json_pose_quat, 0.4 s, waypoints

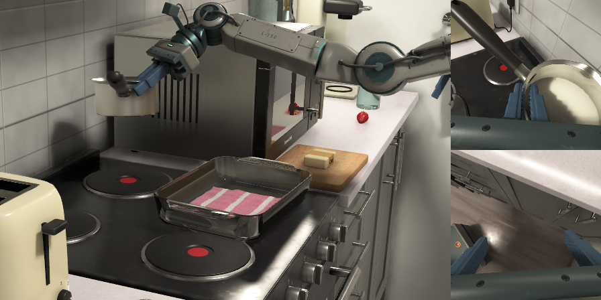R 720 -251 994, 20 38 -90, 86 -52 -3, 110. L 721 811 1137, 8 82 -57, 100 -10 0, 9. Camera -503 1619 1451, 73 -62 -29, -64 -77 4
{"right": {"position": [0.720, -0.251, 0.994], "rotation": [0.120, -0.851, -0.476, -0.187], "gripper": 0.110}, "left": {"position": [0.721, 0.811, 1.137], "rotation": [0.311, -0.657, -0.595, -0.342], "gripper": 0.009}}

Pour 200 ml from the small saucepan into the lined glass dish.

{"right": {"position": [0.719, -0.251, 0.994], "rotation": [0.120, -0.851, -0.476, -0.188]}, "left": {"position": [0.670, 0.801, 1.129], "rotation": [0.305, -0.657, -0.594, -0.349], "gripper": 0.000}}
